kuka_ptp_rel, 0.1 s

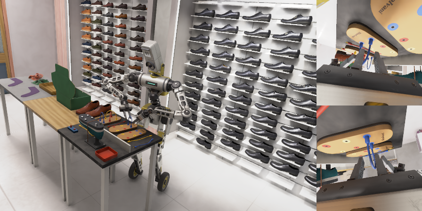R joints 12 71 -61 143 12 -31 32, 293 -108 91, 49 63 -60, -81 59 -4, 30. L joints 49 41 -79 123 62 -47 -8, 318 -24 86, 6 -70 -71, 99 10 -2, 27. Torso joints 435. Base. Camera 1879 913 944, -85 -39 -36, -45 89 10

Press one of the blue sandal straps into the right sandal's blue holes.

R: PTP_REL {A1 3.80, A2 -0.28, A3 -1.67, A4 -0.01, A5 4.78, A6 -2.23, A7 -5.52}
L: PTP_REL {A1 0.01, A2 0.01, A3 0.00, A4 -0.03, A5 0.05, A6 0.02, A7 -0.05}
